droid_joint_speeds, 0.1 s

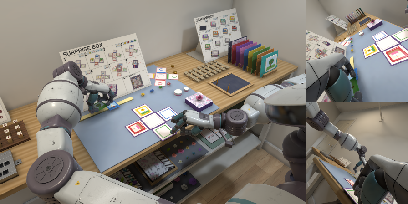R joints 119 63 -106 142 -22 -39 97, 605 -28 866, 53 47 -70, 52 48 71, 0, tips 30 55 100, 26 59 153, 8 54 93. L joints 120 33 -75 63 109 -75 -53, 917 149 874, -1 1 -100, -18 98 2, 27, tips 24 -25 136, 24 -91 136, 9 -55 84. Torso joints 275. Base. Camera 106 455 1548, 64 -47 -61, -60 -80 0

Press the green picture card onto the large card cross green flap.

[-0.01, 0.01, 0.00, -0.01, -0.01, 0.02, 0.01, 1.00, 0.000, 0.000, 0.000, 0.000, 0.000, 0.000, 0.000, 0.000, 0.000, 0.49, 0.34, -0.88, 0.84, -0.23, 0.96, 1.72, 0.79, 0.000, 0.000, 0.000, 0.000, 0.000, 0.000, 0.000, 0.000, 0.000, -0.001, 0.000, 0.000, 0.00]
